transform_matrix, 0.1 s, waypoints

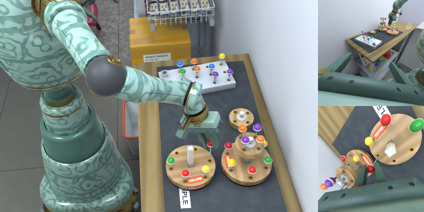R 279 -623 123, 20 -28 -94, -53 77 -35, 22. L 315 133 199, 27 -90 -35, -95 -20 -22, 110. Base. Camera -205 -1184 1095, 33 59 -73, 84 -54 -6
right matrix: -0.822 -0.534 0.198 0.279 -0.570 0.771 -0.284 -0.623 0.000 -0.346 -0.938 0.123; gripper: 0.022
left matrix: -0.125 -0.955 0.269 0.315 -0.390 -0.202 -0.898 0.133 0.912 -0.217 -0.347 0.199; gripper: 0.110
base: 0.000 0.000 0.000

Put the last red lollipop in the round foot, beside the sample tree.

right matrix: -0.823 -0.533 0.198 0.277 -0.568 0.773 -0.282 -0.625 -0.003 -0.345 -0.939 0.110; gripper: 0.019
